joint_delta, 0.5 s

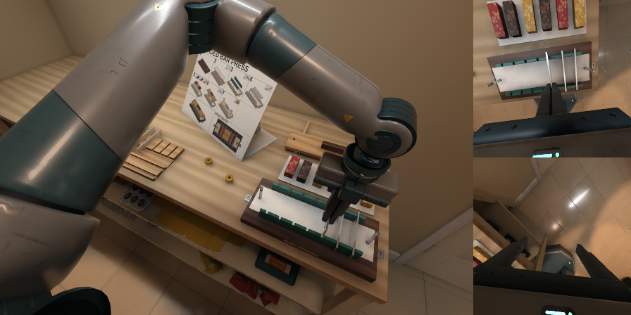R joints 97 85 -91 122 -87 94 -83, 431 -491 126, 0 0 -100, -87 -49 0, 128. L joints 111 -1 -108 109 -75 68 93, 435 -113 108, 0 1 -100, -18 -98 -1, 3. Torso joints 695. Base. Camera 132 20 562, 67 20 -71, 29 -96 0

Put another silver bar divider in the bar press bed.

R499500499500499498500500 L486485478497477476513497 T501 B500500500
